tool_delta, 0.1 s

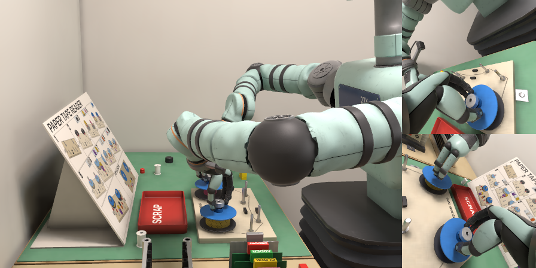R 40 366 995, 0 100 0, -81 0 -58, 32, tips 12 17 105, 18 61 106, 3 62 105. L 52 367 822, 0 100 0, -60 0 -80, 31, tips 13 -18 104, 18 -61 105, 3 -61 105. Base. Camera 438, 1 25 97, 100 -3 0

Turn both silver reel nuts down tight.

R500500500500500500499t500500500i500500500m500501500 L500499500500500492500t500499500i500499500m500499500 B500500500
